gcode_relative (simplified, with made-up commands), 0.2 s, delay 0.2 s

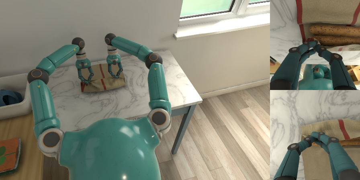R 548 -93 932, -33 0 -94, -2 100 0, 0, tips 0 -6 145, 12 -1 145, -12 6 147. L 544 92 933, -35 -1 -94, 3 -100 1, 0, tips 0 7 146, 12 -6 148, -12 -4 147. Base. Camera -313 -28 1748, 65 -14 -75, -22 -98 0

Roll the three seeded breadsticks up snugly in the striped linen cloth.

T1 G91 G1 X5.0 Y0.6 Z-6.0 A0.1 B-1.0 C0.0 S0.0
T2 G91 G1 X5.1 Y0.0 Z-6.9 A-0.1 B-1.1 C0.0 S0.0
T2 M100 (thumb) 0.0 -1.1 0.1
M100 (base) -0.3 0.1 0.0
